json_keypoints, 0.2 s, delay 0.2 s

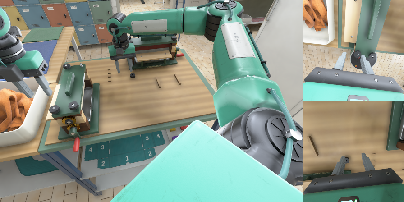R 644 -381 102, 1 1 -100, 46 89 1, 49. L 580 -33 223, 0 0 -100, -57 -82 0, 44. Base. Head -44 47. Camera 114 -56 534, 49 -47 -74, -69 -72 0
{"right": {"points": [642.8, -381.6, 221.5, 628.0, -411.5, 101.2, 659.5, -350.4, 101.8]}, "left": {"points": [579.3, -33.2, 342.8, 561.5, -59.1, 222.7, 597.6, -6.6, 222.9]}, "base": [0.0, 0.0, 0.000], "head": [-0.761, 0.823]}

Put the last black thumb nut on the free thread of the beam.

{"right": {"points": [667.4, -440.7, 195.5, 646.8, -467.0, 75.2, 690.0, -413.5, 75.8]}, "left": {"points": [555.2, -58.7, 337.7, 558.4, -89.8, 217.5, 553.0, -26.3, 217.9]}}
